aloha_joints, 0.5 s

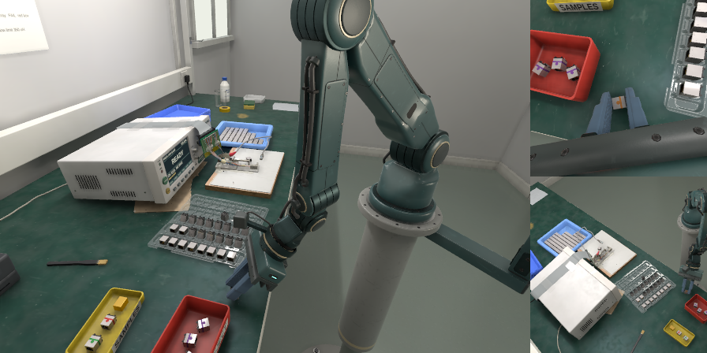R joints 2 48 143 20 -45 -148, 384 -86 803, 56 -26 -79, -42 -91 0, 21. Camera 569 259 1279, -51 -71 -49, -82 57 4
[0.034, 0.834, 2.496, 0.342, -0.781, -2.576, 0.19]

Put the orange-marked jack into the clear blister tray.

[0.119, 0.723, 2.523, 0.270, -0.722, -2.698, 0.00]
